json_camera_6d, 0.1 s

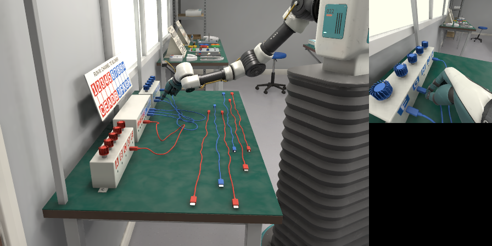R -110 -131 1683, -54 77 33, 6 -36 93, 0, tips 13 41 125, 17 51 126, 7 45 63, -10 43 56, -22 42 51. Base. Camera 507, -1 -94 -35
{"arm": {"position": [-0.110, -0.131, 1.683], "rotation": [-0.837, -0.527, -0.147, 0.060, -0.356, 0.933], "gripper": 0.000, "thumb": [0.013, 0.041, 0.125], "index": [0.017, 0.051, 0.126], "middle": [0.007, 0.045, 0.063], "ring": [-0.010, 0.043, 0.056], "little": [-0.022, 0.042, 0.051]}, "base": [0.000, 0.000, 0.000]}

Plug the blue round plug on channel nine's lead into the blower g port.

{"arm": {"position": [-0.111, -0.133, 1.681], "rotation": [-0.831, -0.535, -0.156, 0.053, -0.354, 0.934], "gripper": 0.000, "thumb": [0.016, 0.056, 0.120], "index": [0.019, 0.037, 0.120], "middle": [0.007, 0.045, 0.062], "ring": [-0.011, 0.043, 0.056], "little": [-0.022, 0.042, 0.051]}, "base": [0.000, 0.000, 0.000]}
